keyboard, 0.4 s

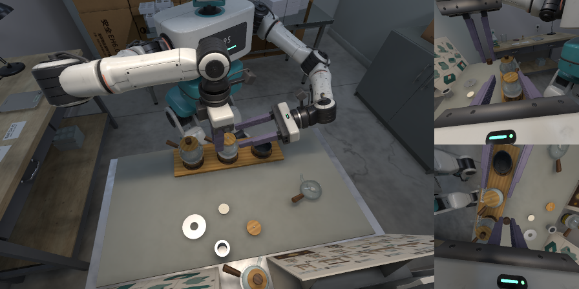R -18 460 356, -1 100 -1, 28 0 -96, 20. L 53 496 417, -96 28 -9, -10 0 100, 63. Base. Camera 648, -4 79 61, 100 4 0

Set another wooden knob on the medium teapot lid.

R> d15 f9 w53 q11 x6 L> f12 w4 e10 j8
